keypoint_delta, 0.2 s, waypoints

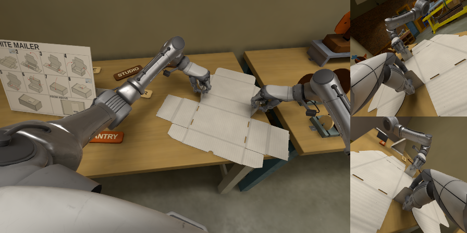R 348 582 472, -28 95 13, -87 -31 40, 0, tips 18 42 122, 20 56 123, 7 49 68, -11 46 60. L 128 581 562, 29 95 -11, -89 31 33, 0, tips 18 -41 122, 21 -57 124, 7 -49 67, -11 -47 60. Base. Head 22 54. Camera 626, 0 81 59, 100 0 0

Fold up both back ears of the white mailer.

R507500502502502499494499502t506517492i501490494m500500500r500500500 L507500501496502503504499500t506483492i501510494m500500501r500501500 B495505500 E499499
